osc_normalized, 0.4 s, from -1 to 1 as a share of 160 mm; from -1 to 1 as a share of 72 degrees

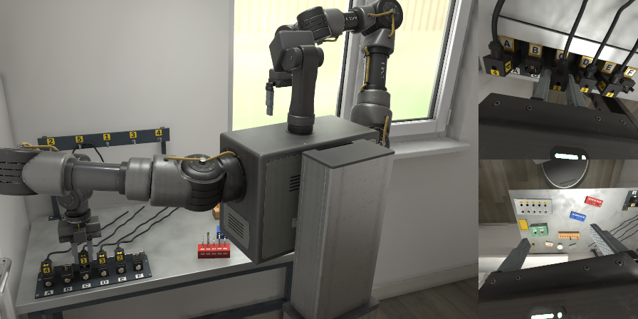R 285 -138 477, 0 0 -100, 0 100 0, 110. L 413 468 75, 0 0 -100, -21 -98 0, 27. Base. Camera -702 637 806, 79 -49 -37, -52 -85 2

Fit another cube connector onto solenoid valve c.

[0.000, 0.000, 0.000, 0.000, 0.000, 0.000, -1.00, -0.001, 0.001, -0.039, 0.000, 0.000, 0.000, 1.00, 0.000, 0.000, 0.000]
